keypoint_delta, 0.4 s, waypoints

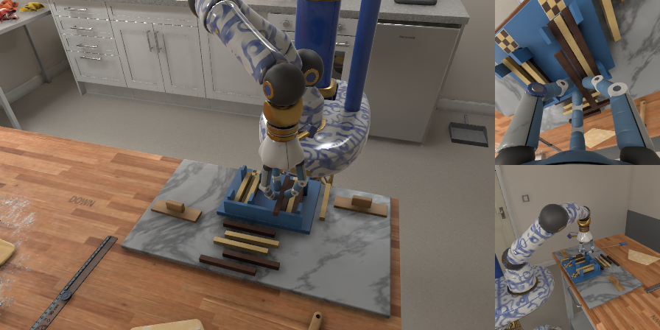R 57 531 568, 0 100 -1, 21 -1 -98, 15, tips 0 -15 146, 15 8 146, -12 7 146. Base. Camera 625, -2 63 78, 100 3 0

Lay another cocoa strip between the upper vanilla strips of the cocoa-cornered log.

R433500553501500498499501507t500501500i497499499m502499499 B500500500
